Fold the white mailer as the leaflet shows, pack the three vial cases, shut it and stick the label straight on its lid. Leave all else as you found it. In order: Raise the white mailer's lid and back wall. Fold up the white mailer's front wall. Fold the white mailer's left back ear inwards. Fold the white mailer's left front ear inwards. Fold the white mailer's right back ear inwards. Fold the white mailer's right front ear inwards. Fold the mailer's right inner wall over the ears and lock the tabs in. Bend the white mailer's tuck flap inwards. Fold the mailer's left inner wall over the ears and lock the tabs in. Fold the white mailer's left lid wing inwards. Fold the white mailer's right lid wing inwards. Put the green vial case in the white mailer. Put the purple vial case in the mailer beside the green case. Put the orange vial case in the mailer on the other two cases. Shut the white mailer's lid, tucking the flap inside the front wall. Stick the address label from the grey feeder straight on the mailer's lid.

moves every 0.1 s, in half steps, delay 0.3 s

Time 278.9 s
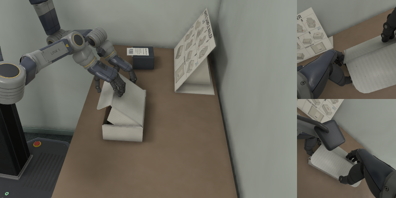C538 R469681493504600500600496495068t515512625i521594626m504596626r488594622l472592608e409624422 L481699526499596473400498497050t515485624i521420625m505421625r488421622l472419609e400679587

R498508500500500492500t500503499i500494500m500497499l500498501
Rt500503499i500494500l500497501 Lt498497500i499497501
R500502502t500503499i500494500m500497500
Rt500503500i500493500m500497500r500499500l501496500
Rt500492500i500494500m500493500r500493500l500499500 Lt498496500i500497500
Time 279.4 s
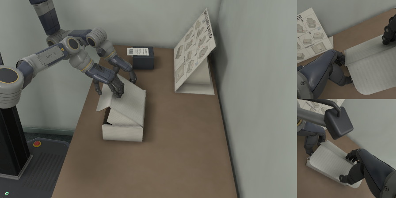C538 R469683493511599500599489495061t515516624i521590625m504593625r488593622l472589609e407627422 L481699526499596473400498496050t515486624i521421626m505421625r488421622l472419609e400679587

R500502500500500498500i500494500m500494500r500493500
R498506500499500486500i500494500
R496510500498500474500m500497500 Lt498496500i500498500
R496512500498500468500i500496500m500497500e474536496
R498514500498500468500i500496500e474536498 Li500499501
